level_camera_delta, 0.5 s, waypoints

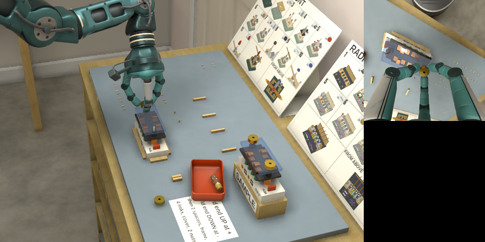R -77 796 1122, 0 100 0, -24 0 97, 23, tips 0 -19 153, 16 10 153, -18 10 152. Base. Camera 1737, 1 61 80, 100 -2 0

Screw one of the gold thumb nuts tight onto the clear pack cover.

R499500499500372500510t500494499i505503500m497502500 B500500500
